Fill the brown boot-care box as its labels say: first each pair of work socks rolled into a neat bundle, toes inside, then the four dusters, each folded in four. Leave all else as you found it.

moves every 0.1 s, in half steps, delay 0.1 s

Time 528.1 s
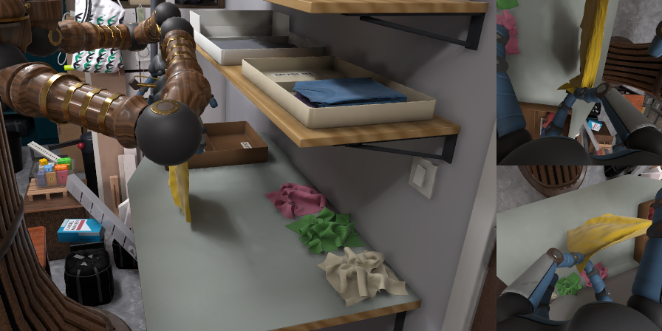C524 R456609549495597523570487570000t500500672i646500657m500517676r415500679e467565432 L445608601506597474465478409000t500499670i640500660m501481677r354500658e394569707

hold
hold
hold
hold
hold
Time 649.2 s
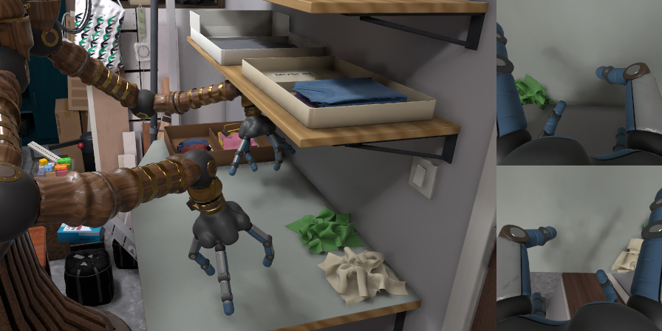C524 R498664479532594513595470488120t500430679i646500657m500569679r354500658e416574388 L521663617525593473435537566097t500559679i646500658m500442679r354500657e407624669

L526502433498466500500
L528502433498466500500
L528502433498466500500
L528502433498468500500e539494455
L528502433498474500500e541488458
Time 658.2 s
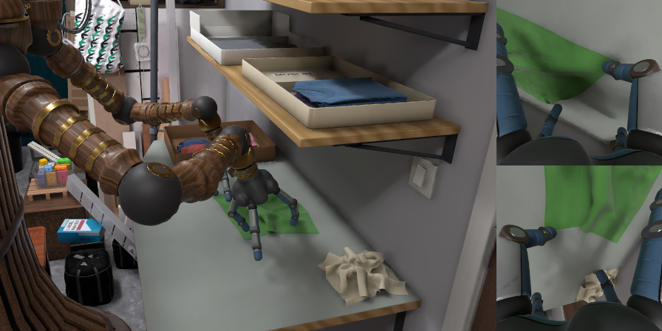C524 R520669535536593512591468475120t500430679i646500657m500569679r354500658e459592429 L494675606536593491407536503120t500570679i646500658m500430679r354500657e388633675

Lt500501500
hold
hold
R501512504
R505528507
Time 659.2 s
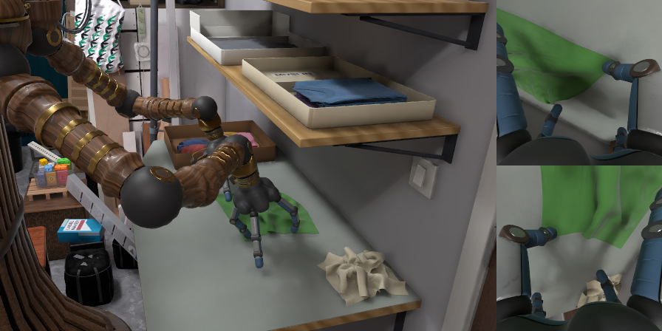C524 R521676537535593512592468475118t500432679i646500657m500570679r354500658e459594432 L494675606536593491407536503120t500570679i646500658m500430679r354500657e391627679

R463502492t500498500 L498500502
R453502489498500500500t500497500 L496500501500500500500
R451500489t500496501e490502486 Lt500501501
R451500489t500495501e490498484 L496500501
R451502489500500502500t500494501 L494500501500500500500
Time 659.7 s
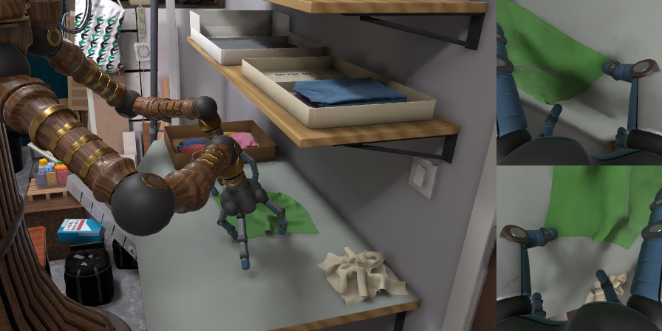C524 R511676534535593512592469475117t500433679i646500657m500570679r354500658e456596428 L494676606535593490407535503119t500569679i646500658m500430679r354500657e390627679

R449502488 L494500501
R447502490t500493500 L491500503t500503500
R442502493498500502500 L479500503502500502500t500504500
R439504499497498504500t500493500e496504497 L465502505501500504500e489498508
R437504505497500504500e501504504 L449502504501500504500e474500512
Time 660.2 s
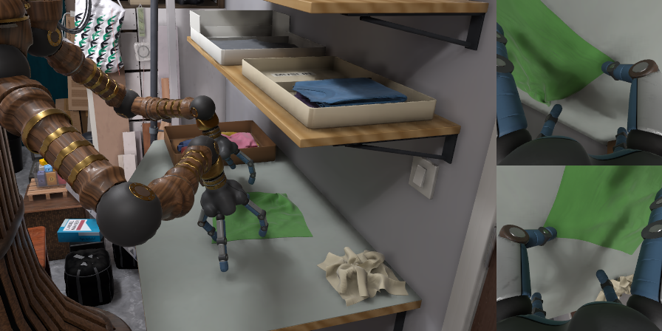C524 R497676532533594512592471475119t500431679i646500657m500570679r354500658e451598423 L490676607533594491406534503119t500569679i646500658m500430679r354500657e389628680

R434504508495500503500 L438502507501500504500t500504500e464506513
R436504511497500504500t500494501 L434502506501500504500e460508512
R438504509497500506500t500494501 L436502507501500504500e462506512
R443504506t500494501 L441504503501500504500
R445504504497500504500 L447504500501502506500
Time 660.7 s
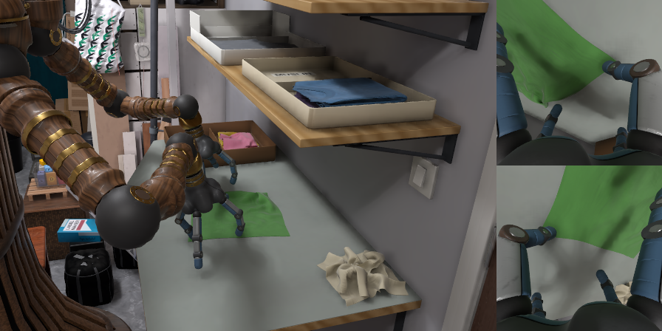C524 R480677534529595510594474476120t500430679i646500657m500570679r354500658e450600424 L474676609530595492405531504120t500570679i646500658m500430679r354500657e379629684

R447504500497500504500 L452504499501502506500
R449504500497500504500 L454502499501500504500
R451504501497500504500e501508506 L454502499501500504500
R454504499497500504500 L456504499501500506500
R456504497497498504500 L456504497
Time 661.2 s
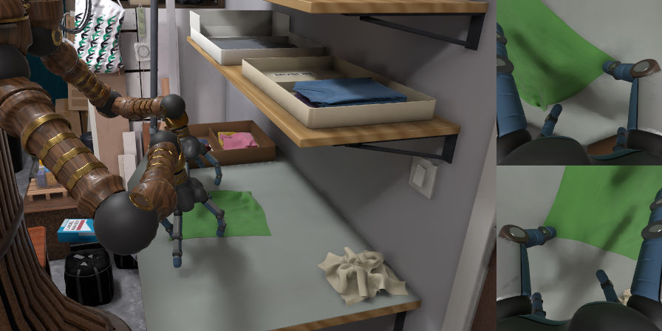C524 R467677535525596509594478476121t500429679i646500657m500570679r354500658e449604424 L461677609526596493404526505120t500570679i646500658m500430679r354500657e371630686

R460504498497500504500 L460502496501500504500
R474504498498500502500 L476502496
Rt500496500 L492500499
Lt500502501
hold
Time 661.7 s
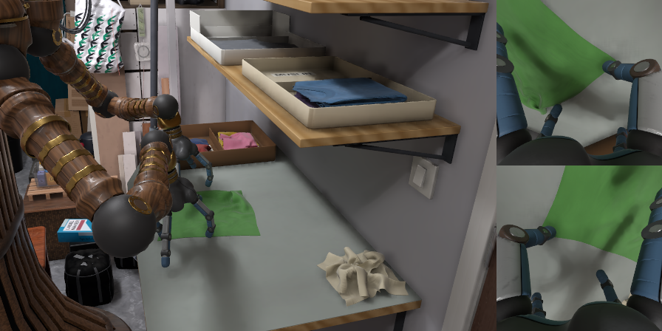C524 R461678534522597508595480477121t500429679i646500657m500570679r354500658e448605425 L454678608523597494403524505121t500571679i646500658m500430679r354500657e367630686

Rt500497500 Lt500501500
R496500497t500500501m500497499 Lt500498500m500503500
R496488497498500500500t500507500m500492499 L498488500500500500500t500492500m500508500
R500476500t500512500m500488500 L500476500500500502500t500488500m500512500
R502476502497498504500t500512499m500488500 L502474500502500502500t500488500m500512500
R505484505497498506500t500512500m500488500e519484511 L502478498503502505500t500487500m500513500
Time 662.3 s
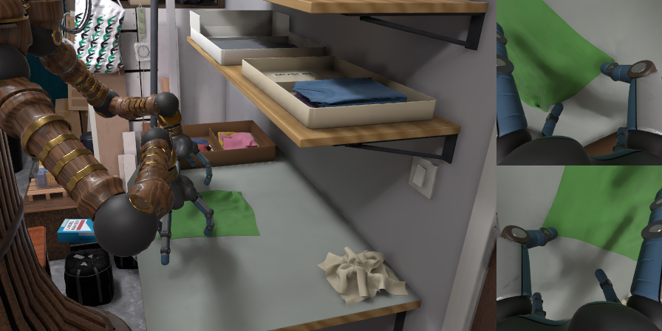C524 R460675534522597508595480477109t500435679i646500657m500563679r354500658e449605425 L454675608522597494403523505108t500564679i646500658m500437679r354500657e369630686

R516490513497498508500t500512500m500488500 L510482500505504509500t500487500m500513500
R525494520494498511500t500512500m500488500 L520488503504506511500t500487500m500513500e557476500
R532494527494496511500t500512500m500488500 L528492502506508513500t500487500m500513500e571456511
R536494530496496512500t500512500m500488500 L532494503506508513500t500497499m500503499e577444514
R532498527496496512500t500503499i499500501m500495499 L532496501504506511500t500491497i497500503m500513496r503500503e562458503
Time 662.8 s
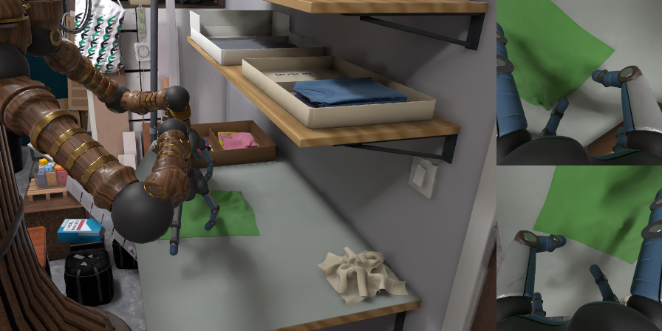C524 R466673539513599504597488480072t500454679i646500657m500546679r354500658e456602432 L458671609513599497401513510069t500544679i646500658m500455679r354500657e382624687

R527500522497496510500t500512495i497500503m500482493r505500504 L528500500502504510500t500497500i501500500m500503500r500500501e546480493
R523500520499498508500t500503500i499500500m500497500r499500500 L526506500501504508500m500504501e536490487
R524502518499498508500t500509498i499500501m500489496r502500502 L527510498501502508500t500501501i501500499m500498501e534492487
R522504515497498506500t500495503i502500498m500506504r497500498 L527512498501502506500t500489496i498500502m500517494r502500502
R518506515499498506500t500501500i501500499m500499500r499500499 L524512500501502506500t500498500i500500499m500502500r499500499
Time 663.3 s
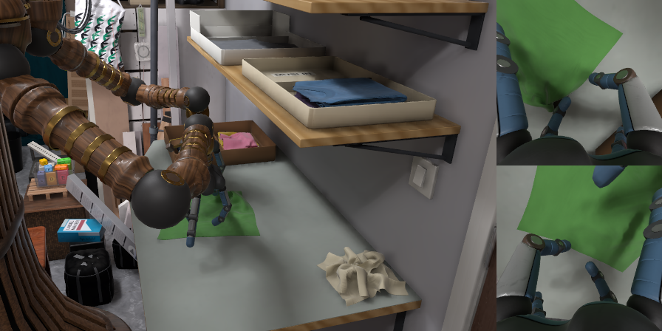C524 R474673545503600501599498483048t500465677i644500659m500533677r355500659e462600441 L467672609503600500401503514057t500539679i646500658m500462679r355500658e395617686

R509504509t500508497i497500503m500488496r504500504 L514506500t500493497i499500500m500510496r501500500
Rt500500501i502500498m500503501r500500499 Lt500504502i503500497m500493503r499500498
Rr499500499 Lr497500497
Ri503500497 Lt500504502i505500496r495500496
Rm500505502 Lt500502501i505500496
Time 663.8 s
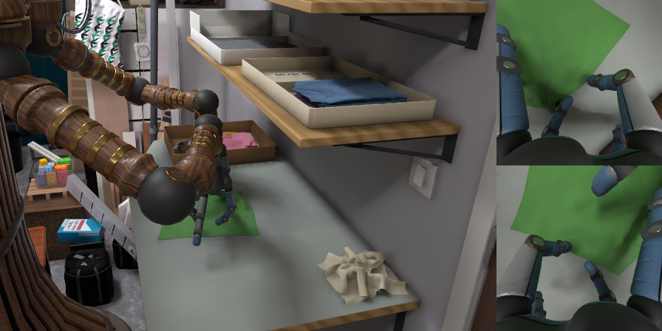C524 R476674547500600500599500484046t500466678i645500659m500532677r356500659e463600444 L470674609500600500401500515049t500535678i642500661m500466678r359500662e399616684

Lr496500496
R500500498 L500500500i501500499r499500499
R500500498 Li501500499
R500500498 L498500498
Li502500498
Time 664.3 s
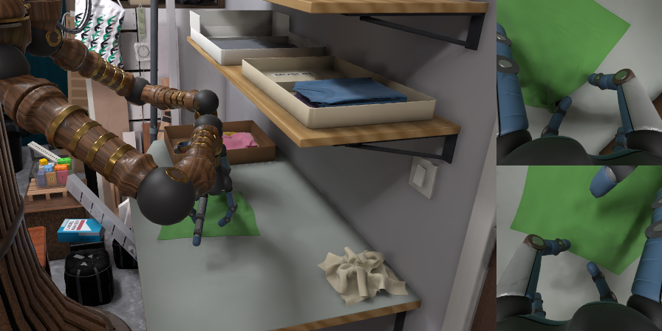C524 R477674547500600500599500484053t500464679i646500658m500537679r354500657e463600443 L470674609500600500401500515053t500537679i644500659m500464679r354500657e399616684

hold
L498498500
R498504500 L498502498i503500497
R496512497 L497510491
R494520497 L496520487
R496524497 L498524488
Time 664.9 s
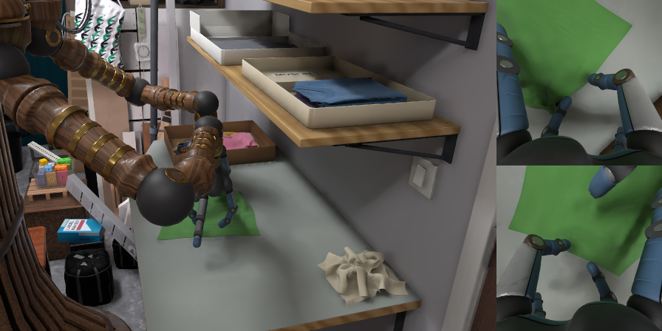C524 R477676547500600500599500484053t500464679i646500658m500537679r354500657e462601443 L470675608500600500401500515053t500537679i644500660m500464679r354500658e399617683

R496524497498500500500 L499526492
R498522498 L498524498
R498514500 L498516500
R498506500e502496500 L498506500
hold
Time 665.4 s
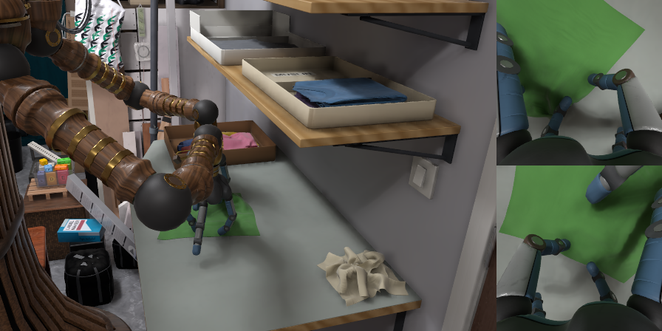C524 R476681546500600500599500484053t500464679i646500658m500536679r354500658e461604444 L470682606500600500401500515052t500536679i644500660m500464679r354500658e398620681

hold
Lm500499500
Lt500499500m500501500
Rt500499500 Lt500489502m500507501
Rm500501501 Lt500487500m500509499
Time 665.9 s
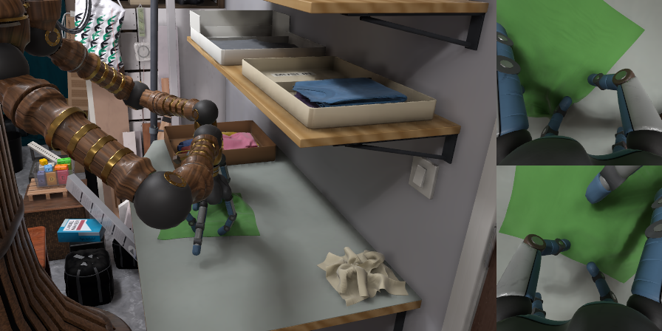C524 R476681546500600500599500484053t500464679i646500658m500536678r354500658e462603444 L470682606500600500401500515052t500536679i644500660m500464678r354500658e398620681

Lt500487500m500510499
Lt500487499m500512497
Lt500487498m500512496
Rm501502501 Lt500487498m500512496
Rt500500501 Lt500487497m500512495
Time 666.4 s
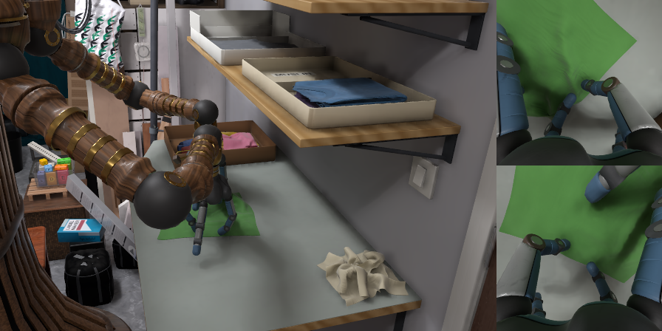C524 R476681546500600500599500484053t500463678i646500658m500536678r354500658e462603444 L470682606499600500401499515017t500516679i644500660m500480676r354500658e398619681

Lt500486496m500511495
Lt500484493m500511495
Lm500511495
Lt500487493
Lt500486493
Rt500502500m500498500 Lm499512493
Rt500511502m500493501 Lt500486492
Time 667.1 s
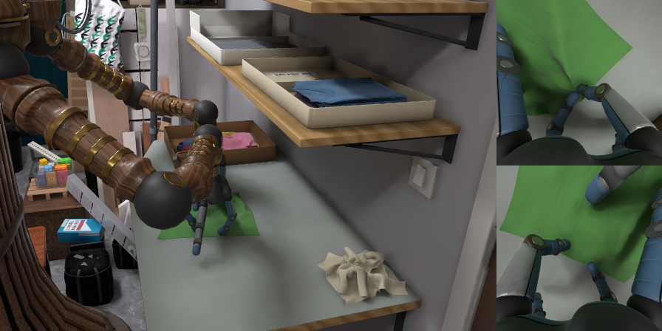C524 R476681546500600500599500484053t500464679i646500658m500536678r354500658e462603444 L470682606500600500401500515000t500506678i644500660m501487674r354500658e398620681

Rt500513500m500491499 Lt500486492
Rt500513499m500490498 Lt500485492
Rt500517495m500488496
Rt500517495m500489497
R500504498t500517494m500489497
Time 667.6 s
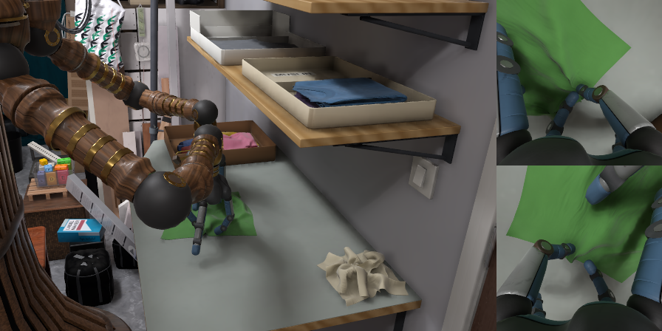C524 R476682547499600500599501484028t500479678i646500658m500526677r354500658e462603444 L470682606500600500401500515000t500504679i644500660m501486675r354500658e398620681

Rt500517492m500489496
Rt500518491m500489496
Rt500516491m500489495
hold
Rt500513491
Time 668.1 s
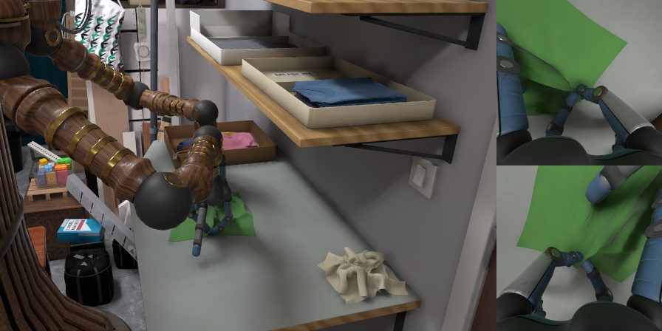C524 R476682546500600500599500484001t500497673i646500658m500518675r354500658e462603444 L470682606500600500401500515000t500504679i644500660m501486675r354500658e398620681

Lt500485492
hold
R498488500 L498492500
R496470499 L498478500m499513492
R494460499 L496466501
R490456499500502498500 L492460499500502498500m499513493e511482510
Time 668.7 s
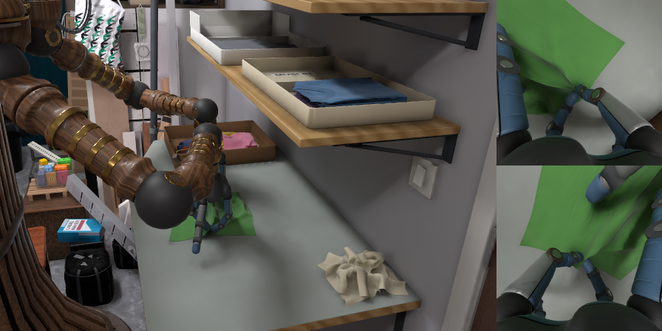C524 R476679546500600500599500484000t500498673i646500658m500518676r354500658e462602444 L470680606500600500401500515000t500503679i644500660m501486675r354500658e398619681

R480456499500504498500 L488458500500504498500e513468518
R470456498501506496500 L484454500500506498500e516452527
R464452499501506496500 L480452499501506496500e512452526
R460452498500506498500 L478452499501508496500e503468519
R458454500500508500500 L476452500500508500500e505464519
